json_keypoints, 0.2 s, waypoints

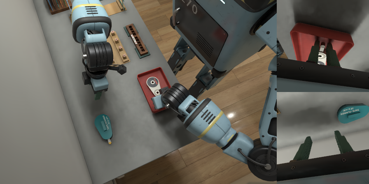R 500 -29 138, 26 -4 -97, 15 99 0, 58. L 274 108 22, -5 -33 -94, 98 -18 1, 18. Base. Camera 530 330 856, -21 -34 -92, -85 53 0
{"right": {"points": [469.1, -24.8, 253.7, 493.9, -67.4, 137.6, 505.9, 9.4, 138.0]}, "left": {"points": [280.2, 147.4, 135.0, 292.4, 104.6, 22.0, 255.1, 111.6, 21.7]}, "base": [0.0, 0.0, 0.000]}

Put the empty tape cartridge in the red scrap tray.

{"right": {"points": [468.8, -24.4, 253.4, 493.5, -67.7, 137.4, 506.2, 9.7, 137.8]}, "left": {"points": [280.2, 147.4, 140.5, 297.5, 103.6, 27.5, 249.9, 112.5, 27.2]}, "base": [-0.4, 0.0, 0.000]}
